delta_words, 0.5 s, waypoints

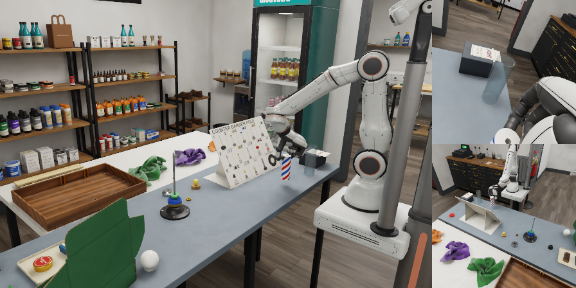R 347 578 1515, -9 97 21, 91 0 41, 18, tips 24 38 155, 24 93 156, 9 62 93, -14 58 83, -30 58 75. Base. Camera 714, 0 32 95, 100 -1 0

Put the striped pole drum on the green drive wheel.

R left 92 up 63 near 49 ccw 17 close 14t501509497i502491497m500502496r499503496l500501497 B500500500
